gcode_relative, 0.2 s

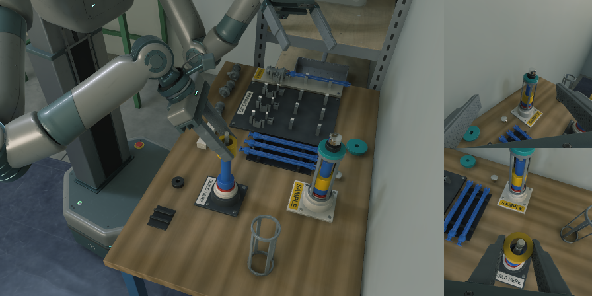R 648 -241 179, 53 21 -82, 36 -93 0, 44. L 703 52 303, 71 -61 -35, -57 -79 23, 128. Camera 939 -780 787, -35 61 -71, 87 50 1

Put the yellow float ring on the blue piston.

T1 G91 G1 X-0.3 Y-0.1 Z-5.7 A0.0 B0.1 C0.5 S37.8
